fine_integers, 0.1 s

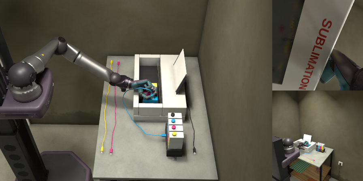R 663 141 149, 57 -78 -25, 82 54 19, 0, tips 17 36 105, 19 57 107, 6 45 62, -10 43 56, -22 42 51. Base. Camera 556 -1031 1448, 1 69 -73, 100 -1 0
66316,14068,14864,10004,15644,-5138,23,1729,3580,10546,1857,5664,10726,647,4543,6218,-1029,4290,5604,-2235,4203,5098,0,0,0

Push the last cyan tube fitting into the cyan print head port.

66325,14262,13927,9984,15723,-5192,0,2313,5838,9089,2369,3561,9133,648,4541,6226,-1038,4281,5579,-2197,4204,5117,-11,-1,2
